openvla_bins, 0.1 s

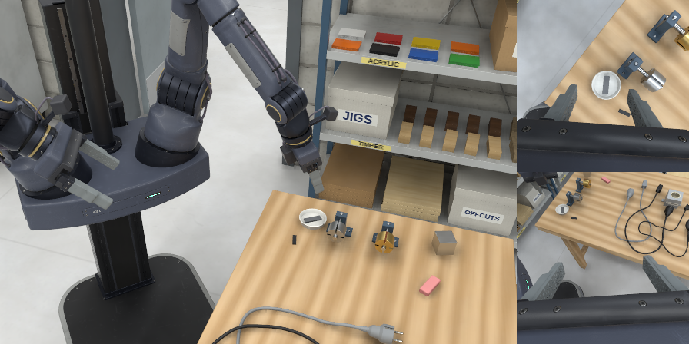R -269 16 977, 73 51 45, 11 56 -82, 110. L 126 13 1282, 31 70 64, 28 58 -77, 69. Camera 904, 0 -80 -60

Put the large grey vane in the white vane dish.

done
